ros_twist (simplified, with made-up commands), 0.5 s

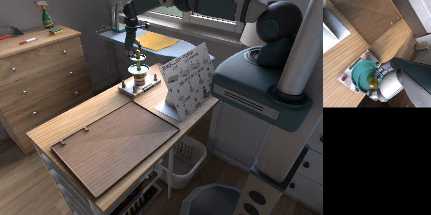R 770 -43 1054, 18 -60 -78, 3 79 -61, 36, tips 15 21 124, 24 72 125, 7 72 125. Base. Camera -139 668 1534, 56 -56 -61, -71 -71 0

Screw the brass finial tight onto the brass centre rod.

twist: {linear: {x: -0.007, y: -0.006, z: 0.000}, angular: {x: -0.17, y: 0.26, z: 1.96}}
gripper: {position: 0.037}
thumb: {thumb_x: 0.000, thumb_y: 0.000, thumb_z: 0.000}
index: {index_x: 0.000, index_y: 0.000, index_z: 0.000}
middle: {middle_x: 0.000, middle_y: 0.000, middle_z: 0.000}
cmd_vel: {linear: {x: 0.000, y: 0.000}, angular: {z: 0.000}}
